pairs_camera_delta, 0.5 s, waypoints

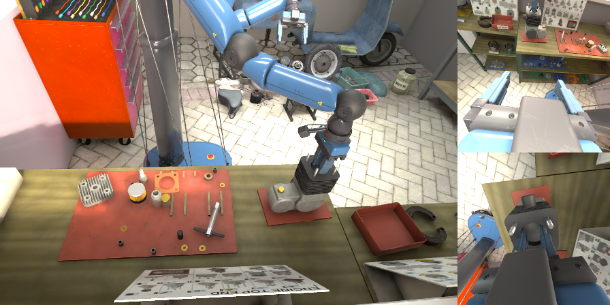R 275 39 819, -7 68 73, 18 72 -67, 27. L 261 -459 1134, -8 98 -18, -100 -8 -3, 94. Base. Camera 803, 8 -68 -72

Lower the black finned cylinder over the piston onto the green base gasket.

R: position x=-1 y=+2 z=+4 rotation rx=+0.2 ry=+0.2 rz=-0.2 grip=+10 | L: position x=-1 y=-1 z=+1 rotation rx=-0.1 ry=+0.0 rz=+0.0
